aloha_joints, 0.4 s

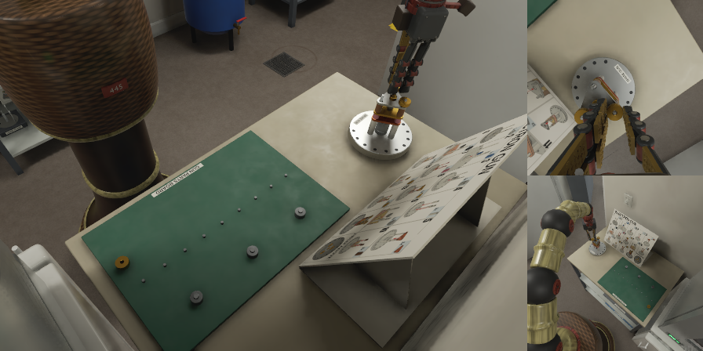R joints -37 51 21 55 0 53 162, 640 454 153, -1 0 -100, -82 57 0, 22. Torso joints 411. Base. Camera 935 -236 666, -45 44 -78, 68 73 2
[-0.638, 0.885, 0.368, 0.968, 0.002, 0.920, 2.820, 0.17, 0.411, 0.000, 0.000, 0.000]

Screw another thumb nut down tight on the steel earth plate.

[-0.638, 0.885, 0.369, 0.969, 0.003, 0.917, 2.921, 0.14, 0.411, 0.000, 0.000, 0.000]
